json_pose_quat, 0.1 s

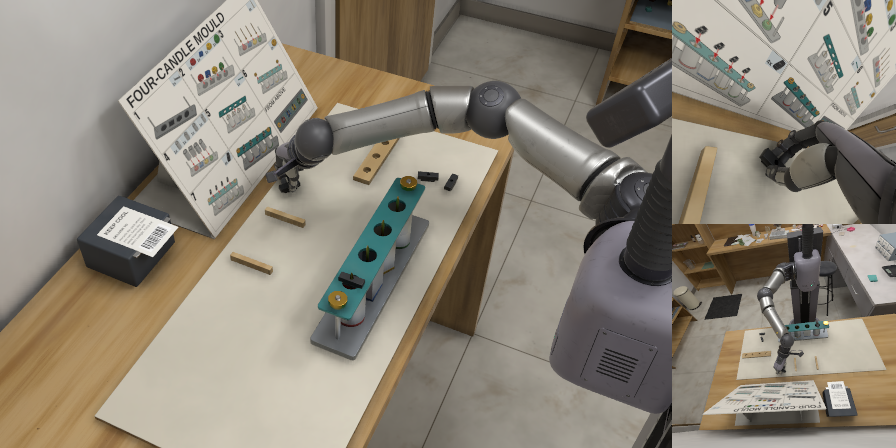R 675 -219 26, 0 0 -100, 79 -62 0, 10, tips 13 28 104, 20 50 105, 5 51 105, -8 34 55. Base. Camera 123 739 1063, 30 -63 -72, -90 -43 0
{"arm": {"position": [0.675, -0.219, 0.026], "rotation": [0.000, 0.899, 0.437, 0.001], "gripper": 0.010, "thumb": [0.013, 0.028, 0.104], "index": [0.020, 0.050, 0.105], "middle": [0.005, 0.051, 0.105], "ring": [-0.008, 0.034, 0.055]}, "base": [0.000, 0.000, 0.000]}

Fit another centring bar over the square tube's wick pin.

{"arm": {"position": [0.675, -0.218, 0.028], "gripper": 0.000, "thumb": [0.013, 0.039, 0.101], "index": [0.019, 0.045, 0.104], "middle": [0.005, 0.047, 0.104], "ring": [-0.008, 0.034, 0.052]}}
